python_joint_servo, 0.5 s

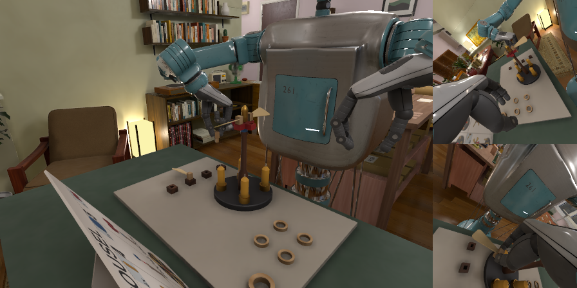R joints 85 33 -77 100 115 -95 -86, 383 -110 159, 4 1 -100, -90 44 -4, 1, tips 15 34 124, 16 57 126, 6 44 65. L joints 112 80 -95 121 113 -63 -27, 404 270 234, 0 0 -100, -42 91 0, 36, tips 15 -21 124, 24 -72 125, 7 -72 125. Torso joints 299. Base. Camera 842 392 382, -63 -69 -36, -74 68 -2
right.servo_j([1.478, 0.578, -1.338, 1.738, 2.014, -1.653, -1.501])
right.gripper.move(0.001)
right.move_thumb(0.015, 0.034, 0.124)
right.move_index(0.016, 0.057, 0.126)
right.move_middle(0.006, 0.044, 0.065)
left.servo_j([1.951, 1.393, -1.662, 2.109, 1.965, -1.092, -0.469])
left.gripper.move(0.036)
left.move_thumb(0.015, -0.021, 0.124)
left.move_index(0.024, -0.072, 0.125)
left.move_middle(0.007, -0.072, 0.125)
torso.move(0.299)
base.move(0.000, 0.000, 0.000)

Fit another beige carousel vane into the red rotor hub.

right.servo_j([1.648, 0.628, -1.281, 2.001, 1.979, -1.292, -0.621])
right.gripper.move(0.000)
right.move_thumb(0.016, 0.047, 0.120)
right.move_index(0.018, 0.044, 0.121)
right.move_middle(0.006, 0.045, 0.063)
left.servo_j([1.952, 1.393, -1.662, 2.109, 1.965, -1.093, -0.469])
left.gripper.move(0.037)
left.move_index(0.024, -0.072, 0.126)
